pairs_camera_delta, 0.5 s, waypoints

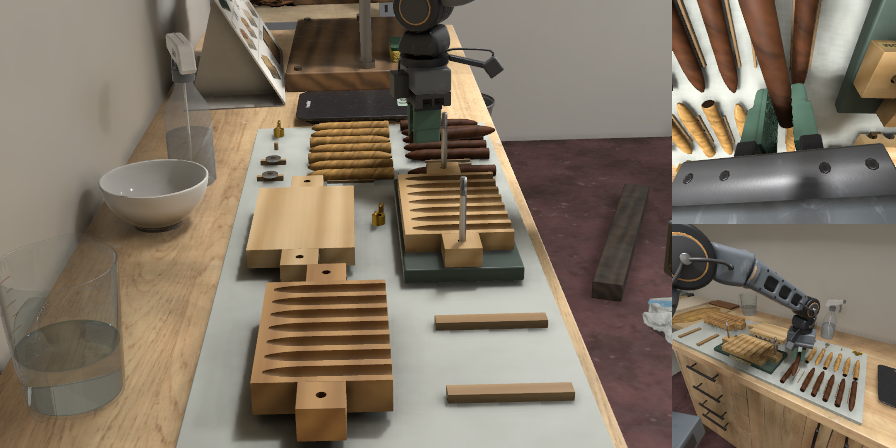R 130 -137 1504, 3 92 39, 20 38 -90, 17. Base. Camera 557, -3 -92 -40

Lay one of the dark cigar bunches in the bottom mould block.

position x=+19 y=-63 z=-127 rotation rx=-1.7 ry=-46.1 rz=-20.1 grip=-3 | base forward=+0 left=+0 turn_left=+0.0
